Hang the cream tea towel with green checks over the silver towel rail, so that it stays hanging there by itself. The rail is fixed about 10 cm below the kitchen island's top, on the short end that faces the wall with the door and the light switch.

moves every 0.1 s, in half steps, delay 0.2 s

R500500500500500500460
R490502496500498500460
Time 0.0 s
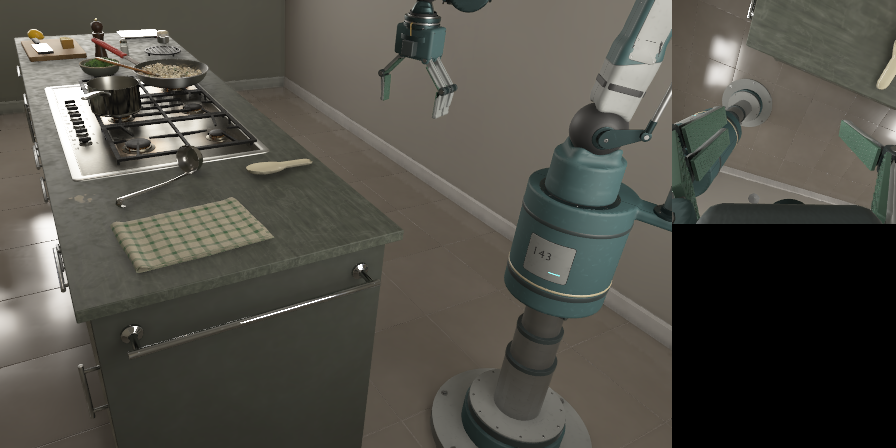C530 R559613604500600500425500566164e700468579

R473506487500494500460
R451514476500488500500
R431518465500484500460
R416520458498480500460
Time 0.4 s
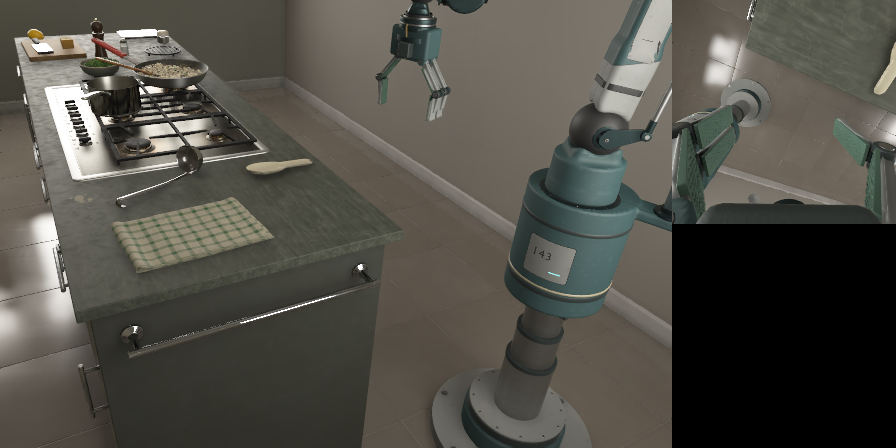C530 R555614602500600500423500564140e697467580

R408522454498478500460
R404524452498478502460
R404522452498478502460
R406522454498478502460
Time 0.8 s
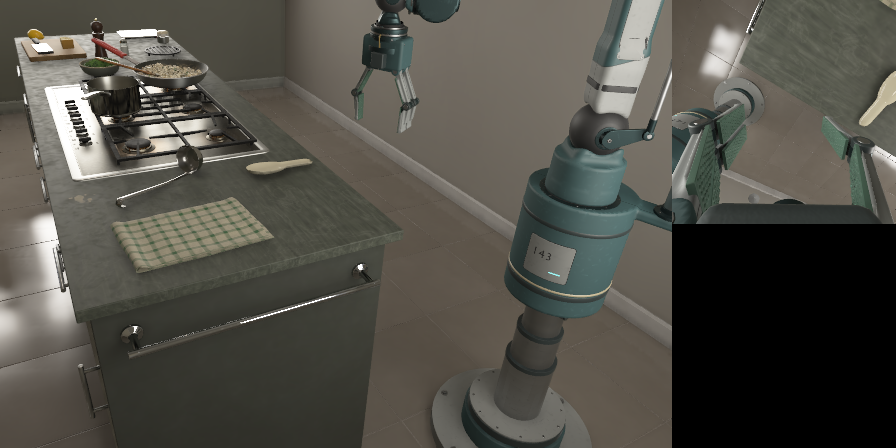C530 R536619593501600501414500551112e676466583

R404522454496478504472
R406522454496478504500
R406524454498478502500
R404524454498480502500
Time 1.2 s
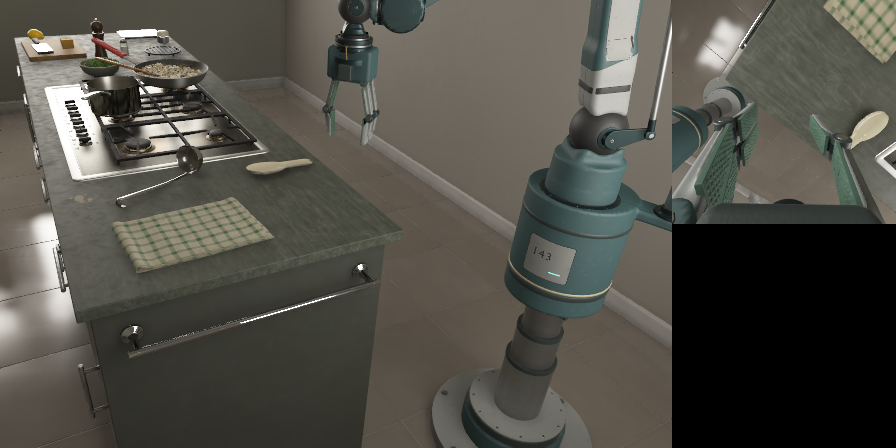C530 R515624582501600501407501536083e653468583

R404522454498478504500
R404522454498478504500
R404524452498478504500
R404524454498478504500
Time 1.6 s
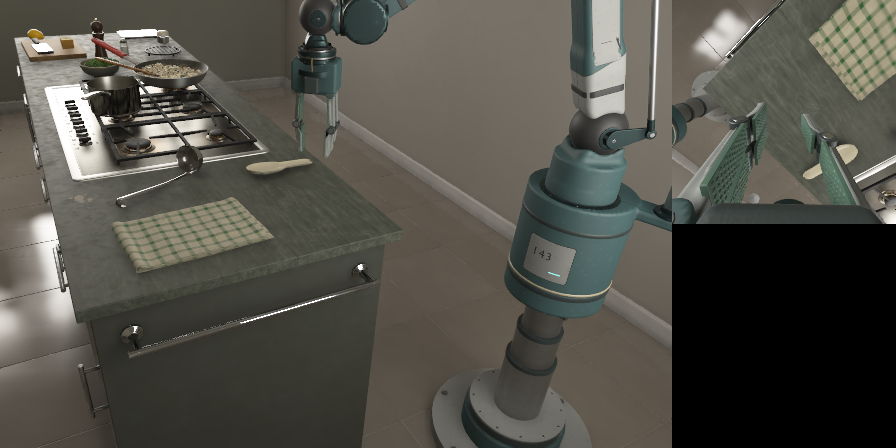C530 R494629572501600501402501519056e632473581

R406522454498478504500
R404522452498478504500
R404524454498478504500
R404524454498478504500
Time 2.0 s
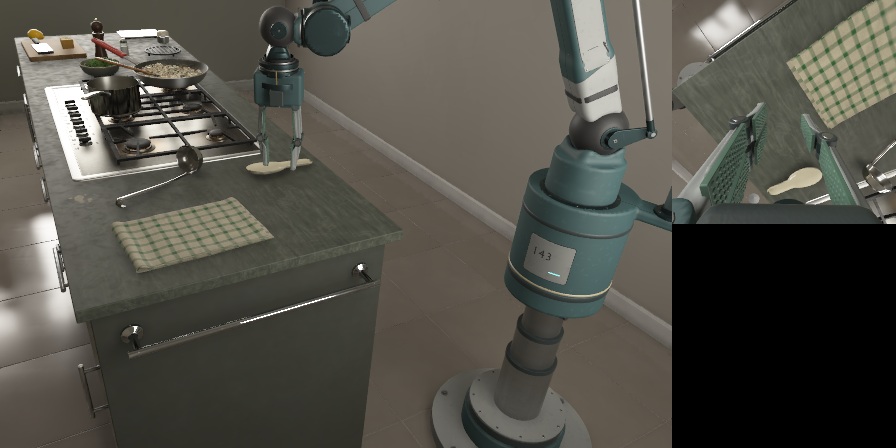C530 R473635561501600501400501503056e612481576

R404522454498478504500
R406522454498478504500
R404522454498478504500
R404524454498478504500
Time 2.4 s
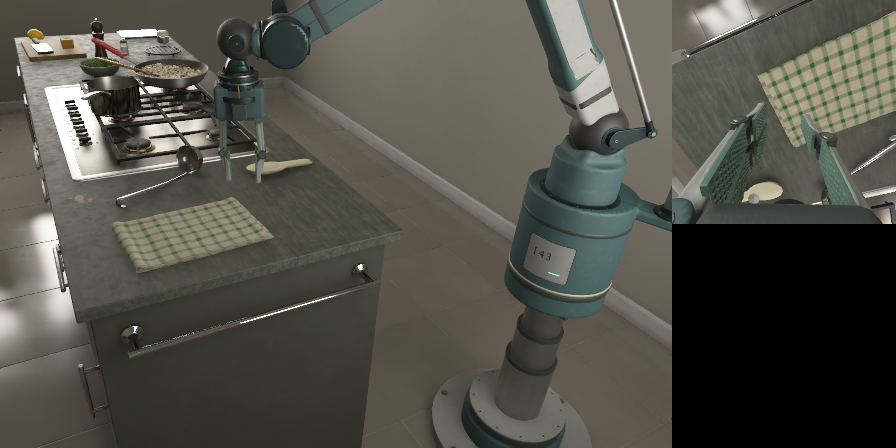C530 R452640551501600501401502486056e594492571

R404524454498478504500
R406524454498478504500
R404524454498478504500
R404524454498480504500
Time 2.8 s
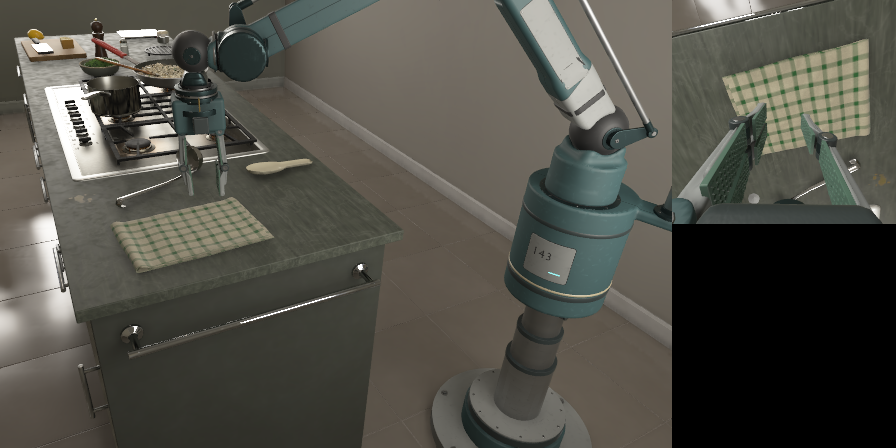C530 R431645540502600501405502469056e577506566

R406526454498480506500
R414532456498480506500
R424540463498482506500
R435546471498486506500
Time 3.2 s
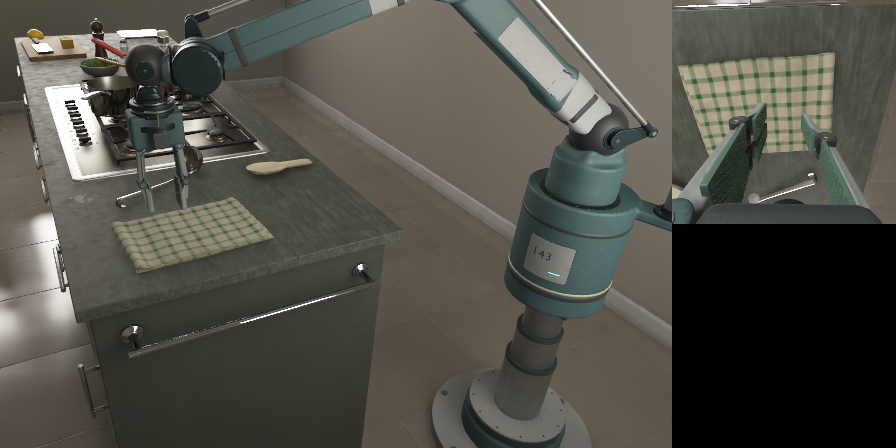C530 R411651530502600500411502454056e561525560

R449546480
R465544484
R476536489
R486522495
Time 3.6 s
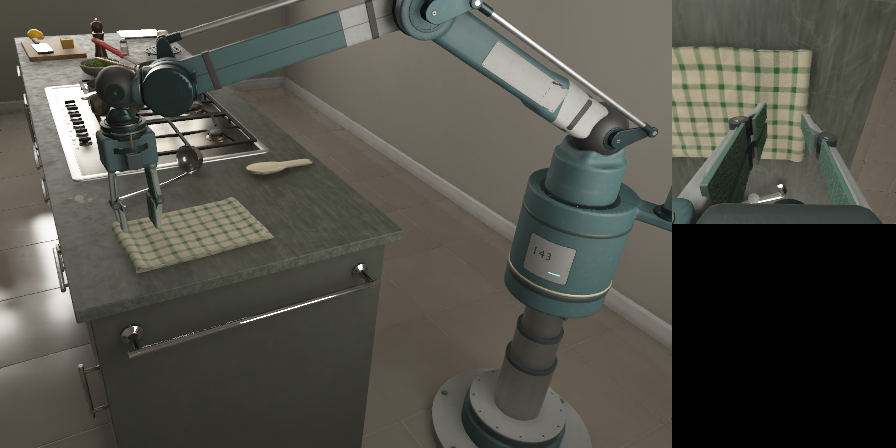C530 R398661524501600500415501447056e550543556

R494508500500500502500
hold
hold
R500500500
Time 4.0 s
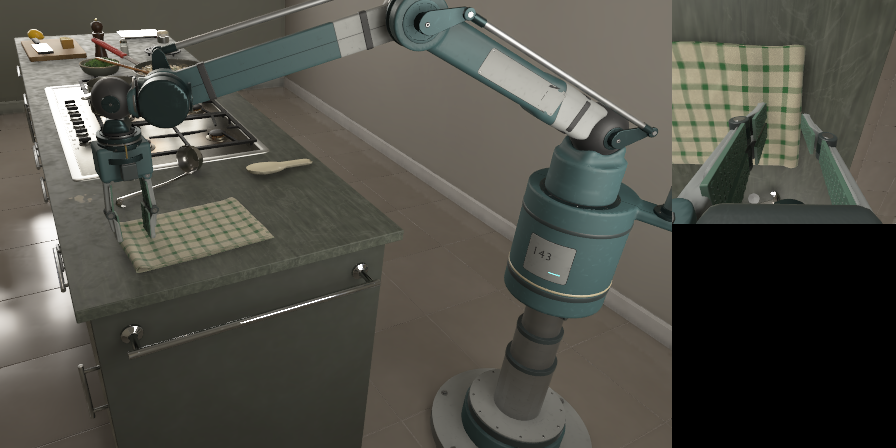C530 R395665523500600500415500447056e547548555

R500502498
R498506496
R496508494
R496508494
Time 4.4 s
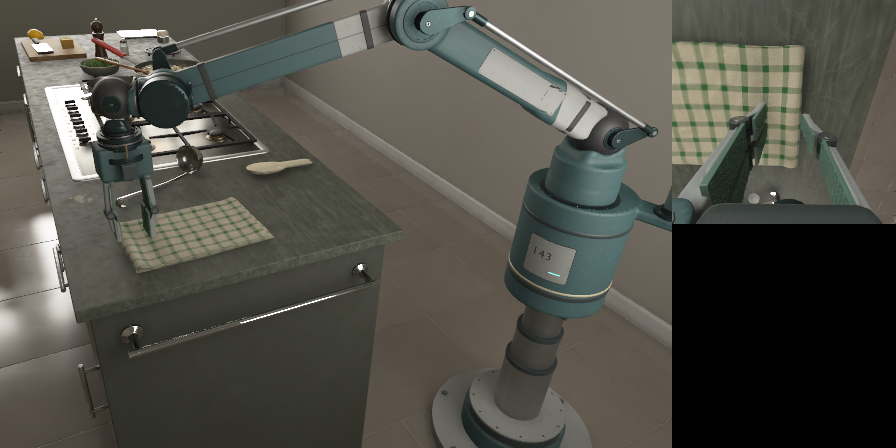C530 R395666522500600500415500447056e547548555

R496510496
R498510498
R500512498
R502510500
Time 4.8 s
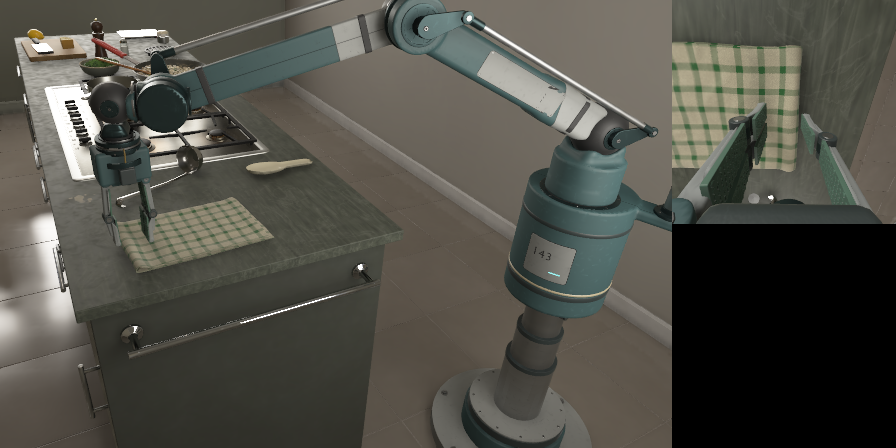C530 R394668521500600500415500447056e546550555

R500512500
R500510500
R500510500500498500500
R500510500
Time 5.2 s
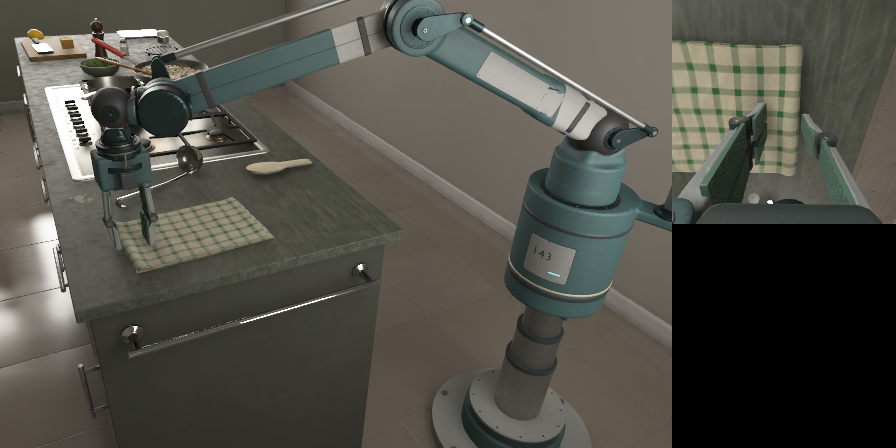C530 R395670521500600500415500447056e546551555

R500512500
R500500500
hold
R500502500
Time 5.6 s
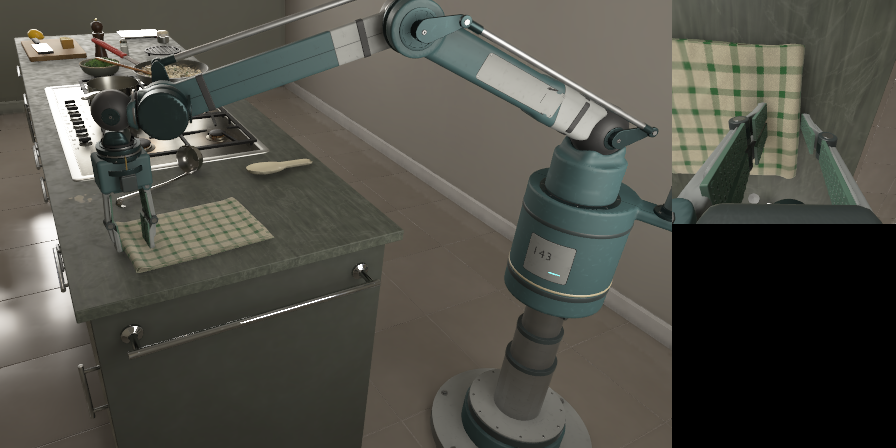C530 R395671521500600500416500446056e545552554

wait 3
R500502500500500500460
R500502500500500500460
R500502500500500500460
hold
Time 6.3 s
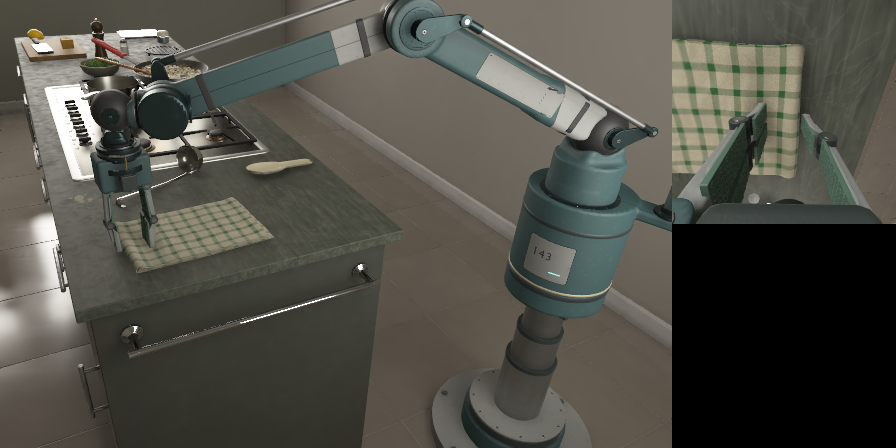C530 R395671521500600500416500446056e545552554

R498502500500500502490
R498502500500500502490
R500504500500500500492
R500504500500500500491
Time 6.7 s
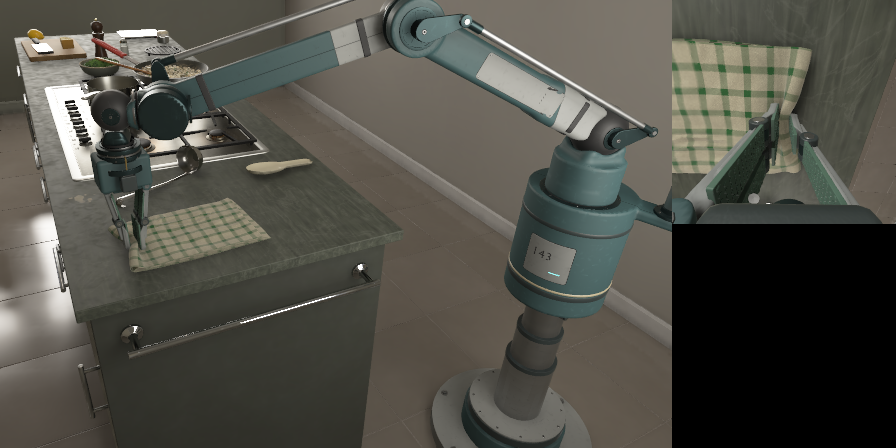C530 R395671521500600500416500446016e546551554

R500506500500500500468
hold
hold
hold
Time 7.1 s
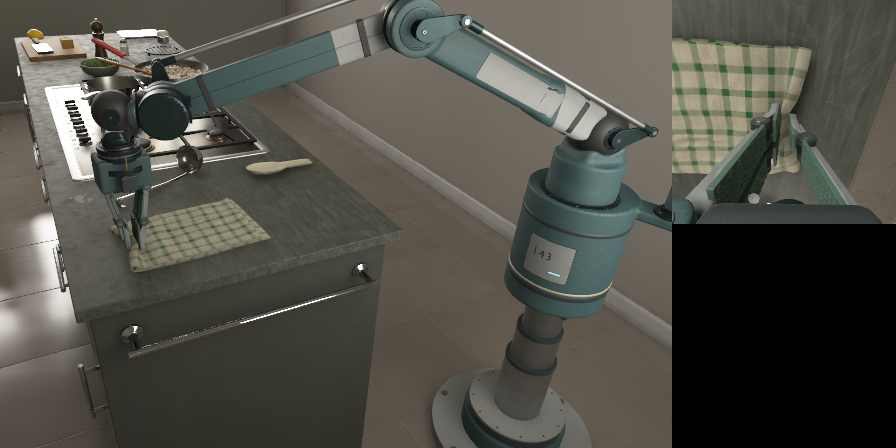C530 R395672521500600500416500446011e545552554

R500504500
hold
R500504500
R500506500
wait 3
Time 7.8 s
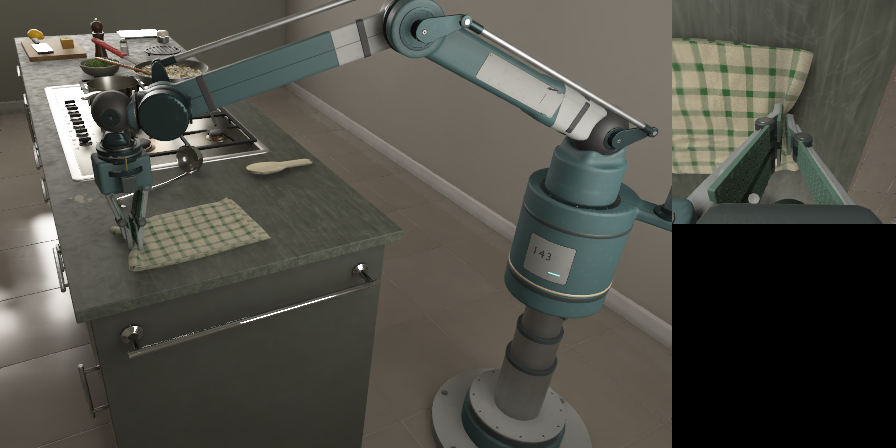C530 R395672521500600500416500446003e545552554

hold
R504486502
R508468502498502500500
R518448503498506500500
R524440501500512500500
R530436499500522500500
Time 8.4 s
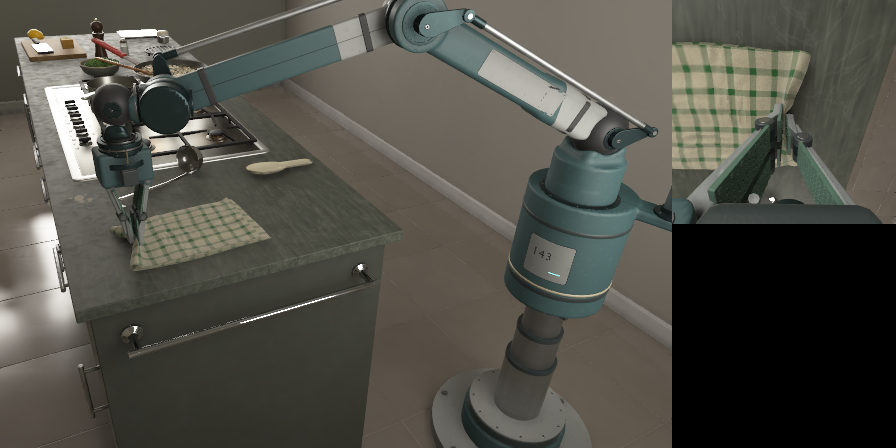C530 R396667522500600500415500447003e547549555

R534438497500530498500
R538440496500534498500
R540442494500536498500
R542442494500536498500
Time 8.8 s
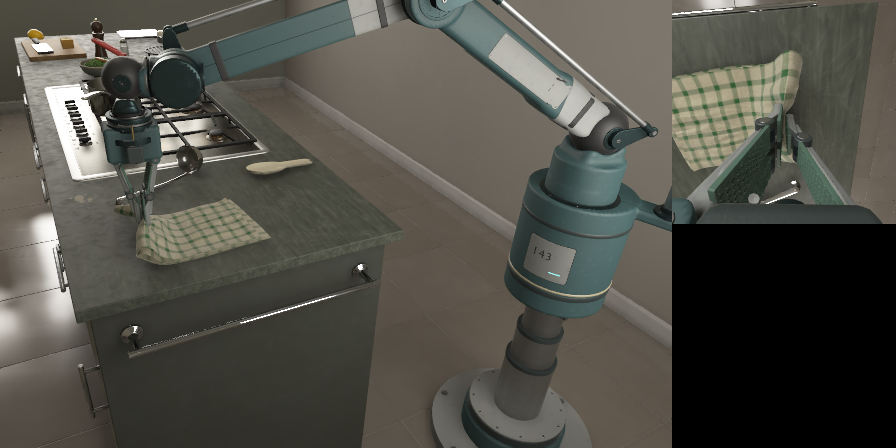C530 R403653521500600500407499464003e554536556

R542442494500536498500
R540442494500536498500
R540444494500536498500
R540442494500536498500
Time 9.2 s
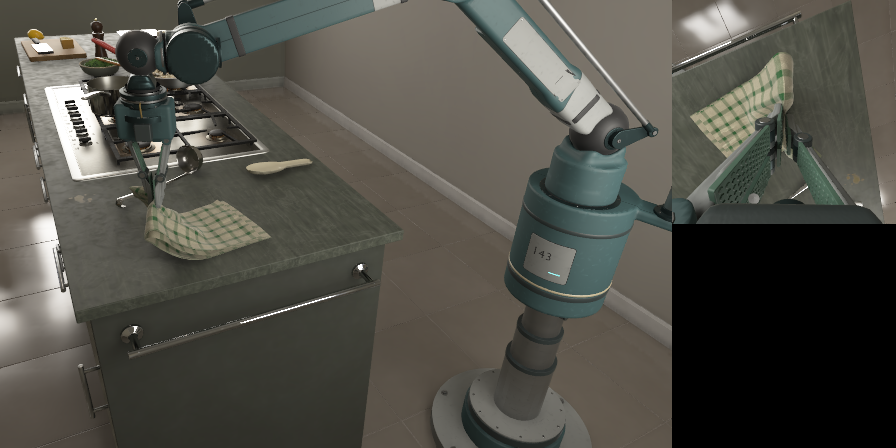C530 R412640520499600500400499491003e563524556

R540442494500536498500
R540442494500534498500
R542444492500534498500
R542442492500536500500
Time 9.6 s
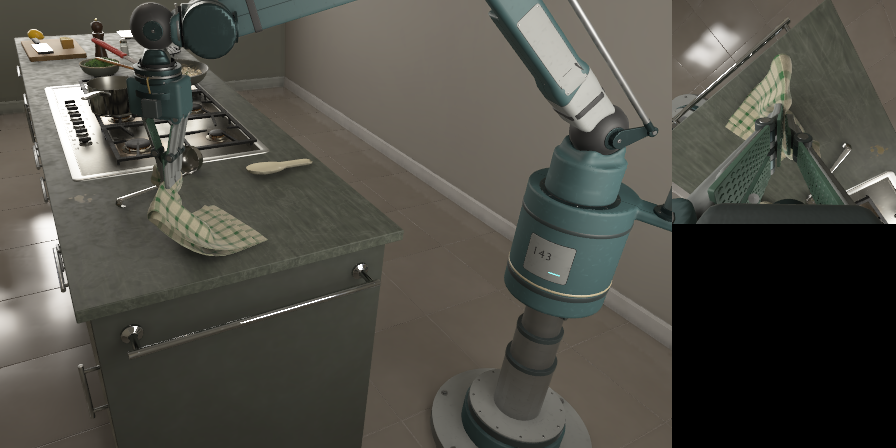C530 R421627519500600500402500519003e572513557

R540442494500536500500
R540442496498536498500
R540444496498536498500
R540444494500536498500
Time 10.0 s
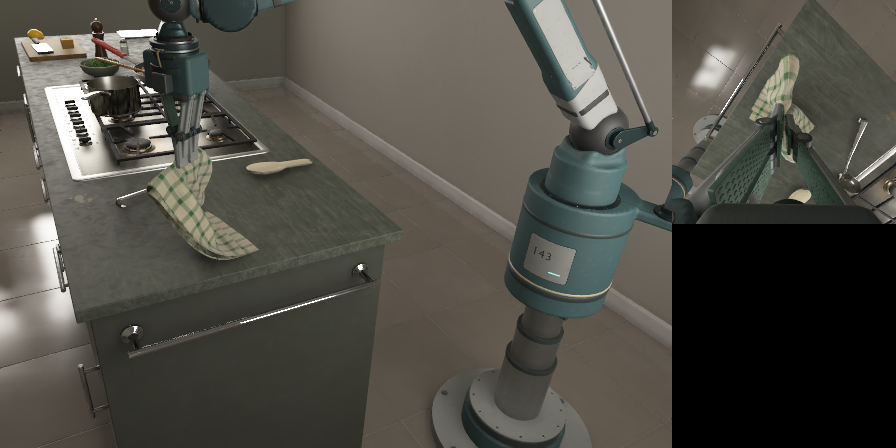C530 R431614517499600500411499545003e582503558

R540442494500534498500
R540442494500534498500
R542442494500536498500
R542444492500536500500
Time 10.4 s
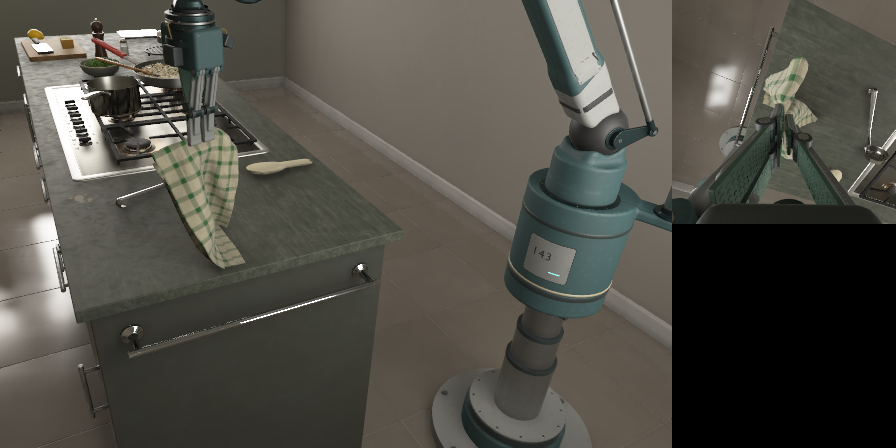C530 R440601516500600500427500568003e591496559

R538446494500534500500
R530458495500526498500
R520470497498518498500
R510484498498510498500
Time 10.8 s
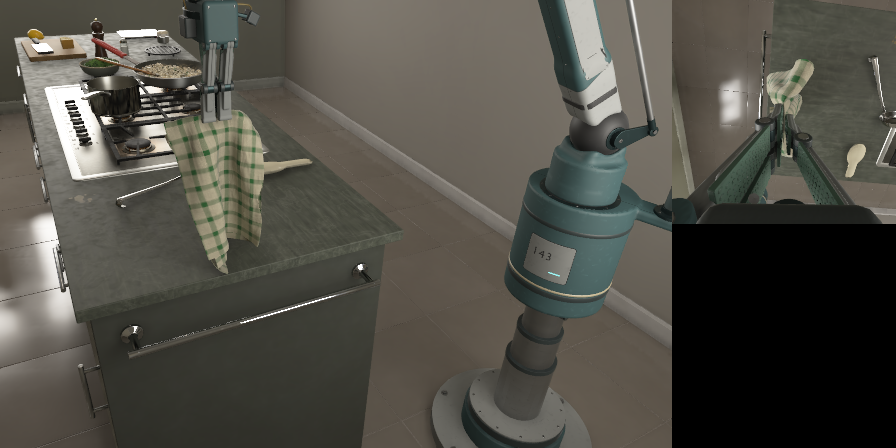C530 R448589514499600500447500585003e601489560

R504496500
hold
hold
hold
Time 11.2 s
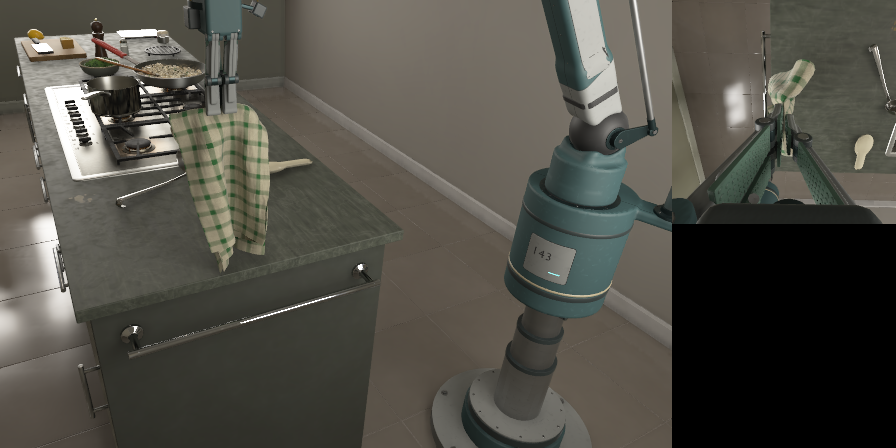C530 R451586514500600499453501588003e603487561

hold
hold
hold
hold
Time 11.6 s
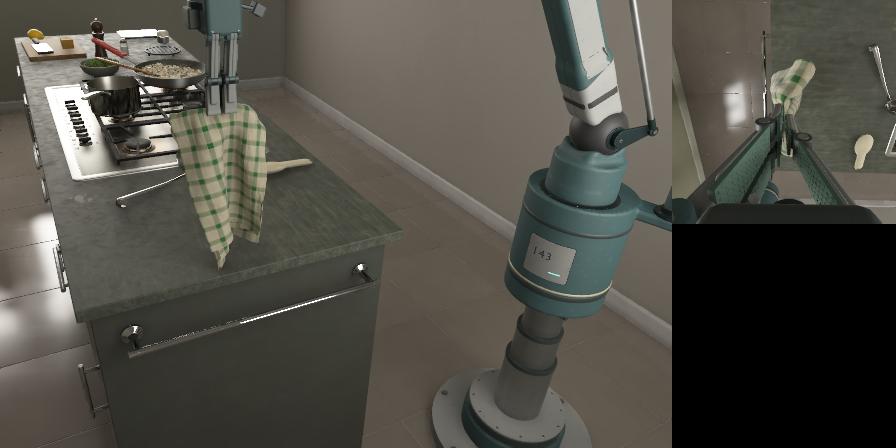C530 R451586514500600499452501588003e603487561

hold
hold
hold
hold
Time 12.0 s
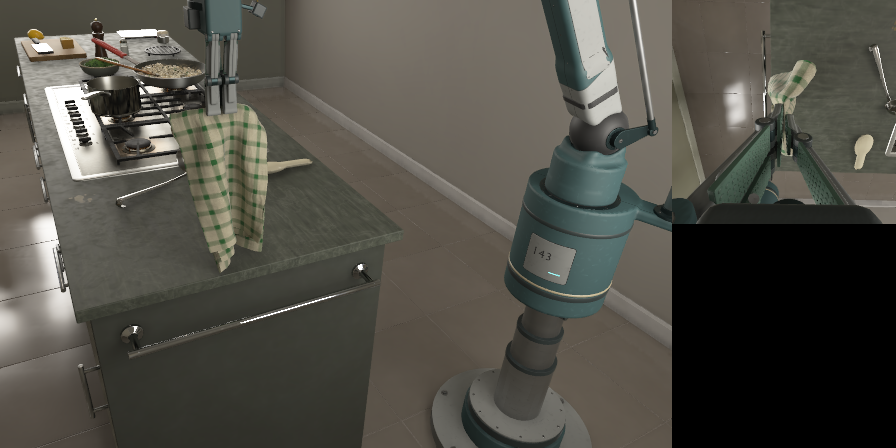C530 R450586514500600499452501588003e603487561

hold
hold
hold
hold
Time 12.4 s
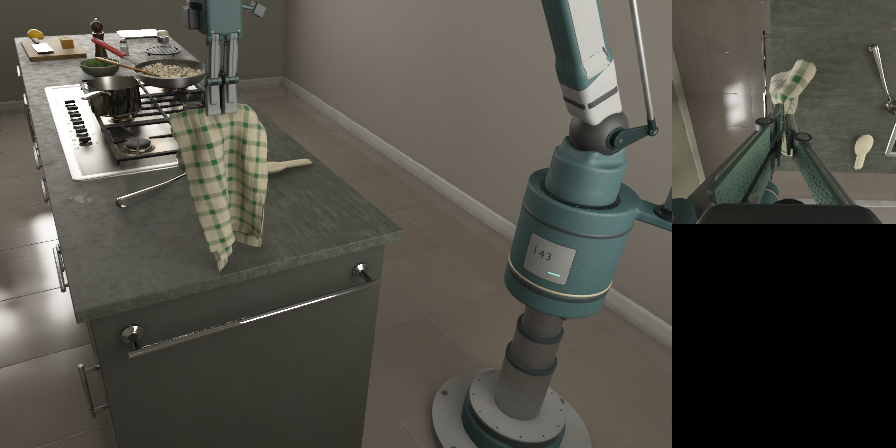C530 R450586514500600499452501588003e603487561

hold
hold
hold
hold
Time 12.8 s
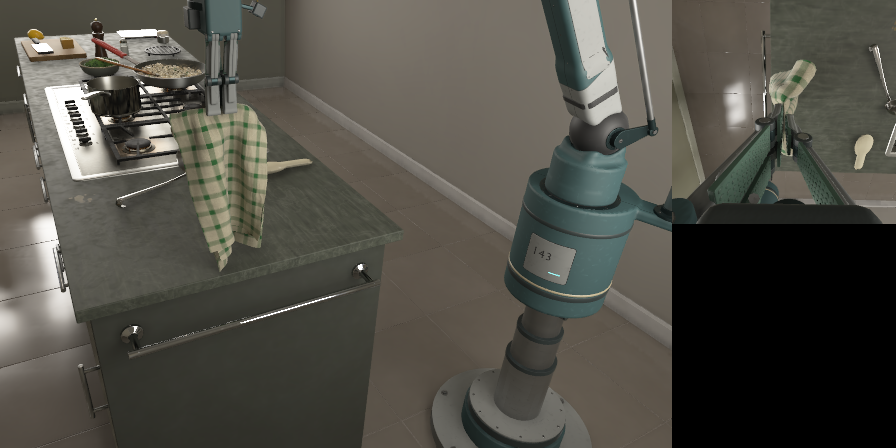C530 R450586514500600499452501588003e603487561

hold
hold
hold
hold
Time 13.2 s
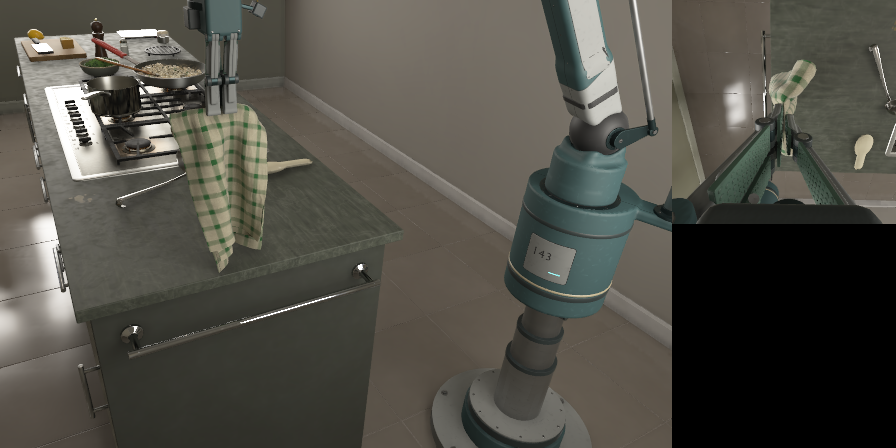C530 R450586514500600499452501588003e603487561

hold
hold
hold
hold
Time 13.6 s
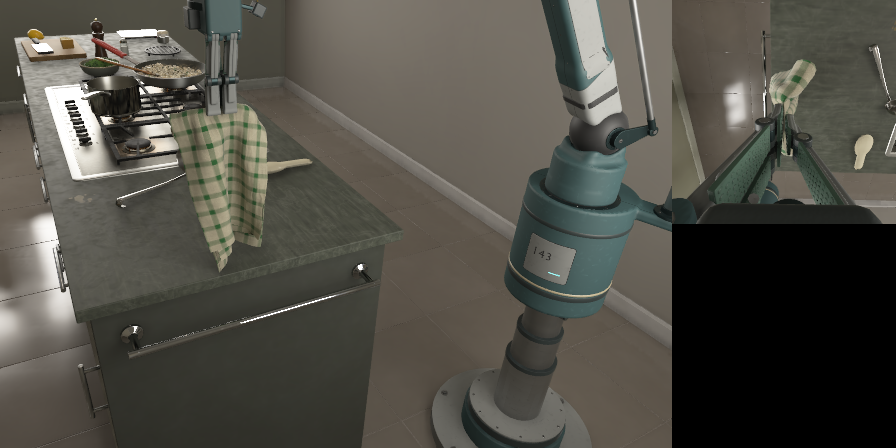C530 R450586514500600499452501588003e603487561

hold
hold
R502498498
R511500484
R523500467
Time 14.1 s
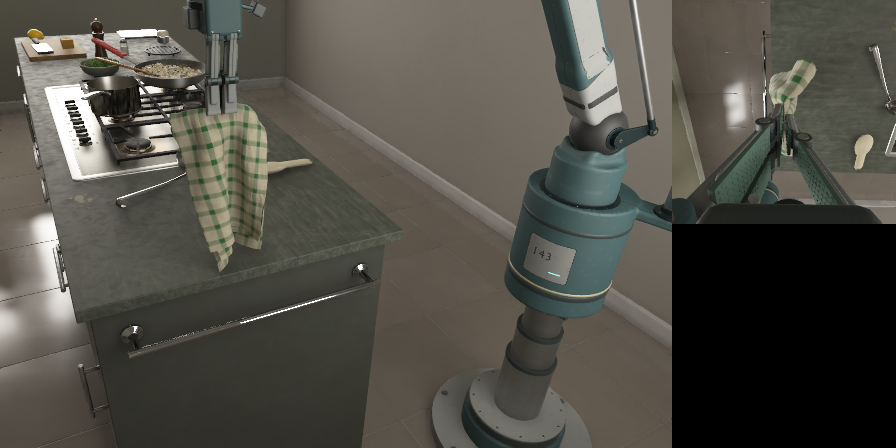C530 R450586514500600499452501588003e603487561

R540500448502500500500
R551500432
R557500424
R557502422
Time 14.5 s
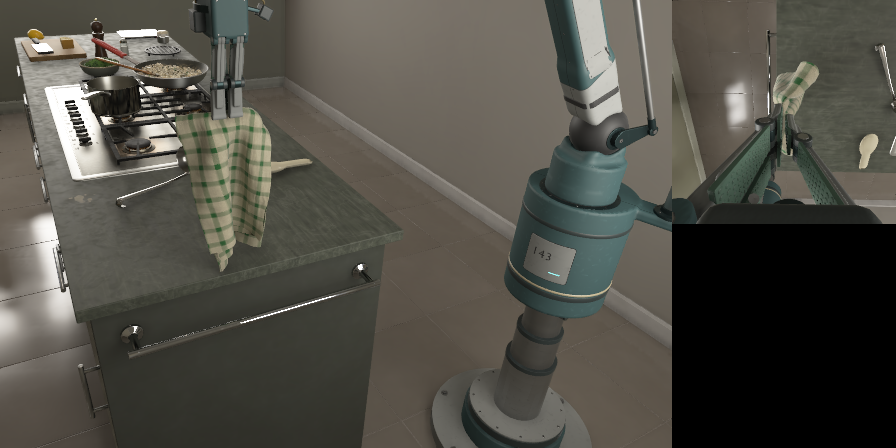C530 R456586507500600500452500588003e606486559

R555514426
R545530438
R526550465498500498500
R508564490
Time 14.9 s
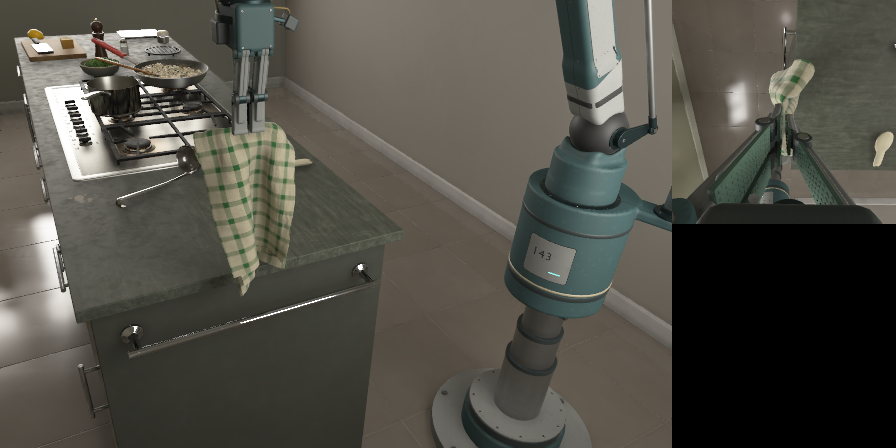C530 R468588490499600501452499588003e613483555

R491568516
R481560533
R474548549
R470536557
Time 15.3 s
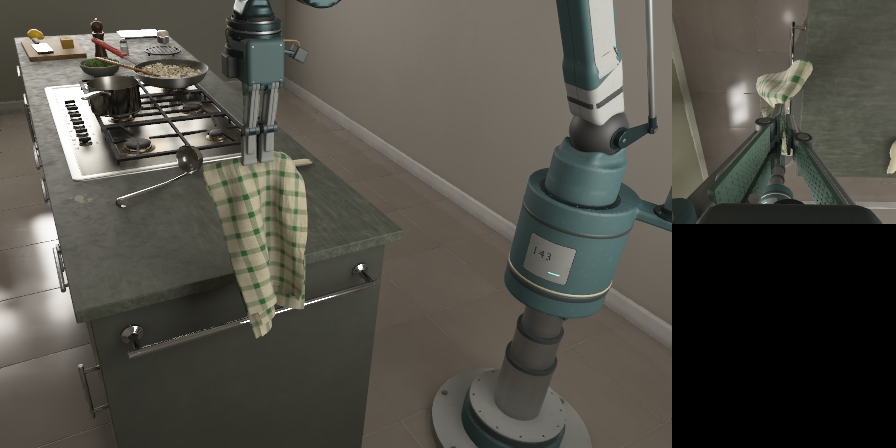C530 R471601487500600500452500588003e612484553

R467530561
R467528561
R467530563
R465530561
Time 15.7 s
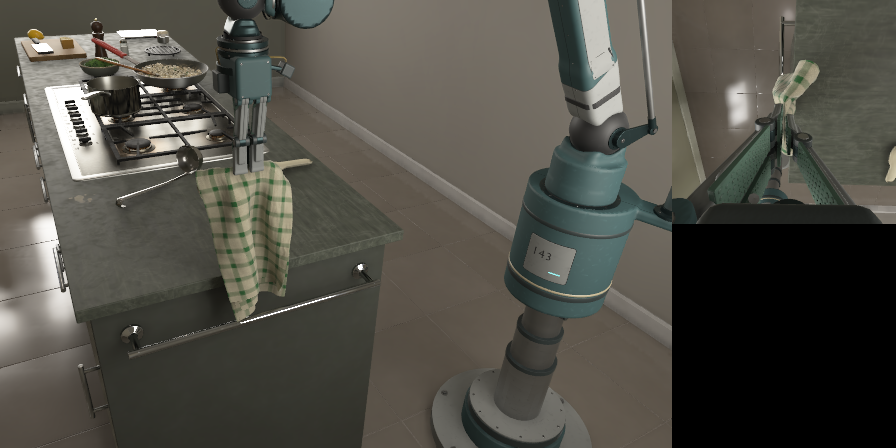C530 R464610499501600499452501588003e607487556

R465532559
R467534559
R469534559
R469534559
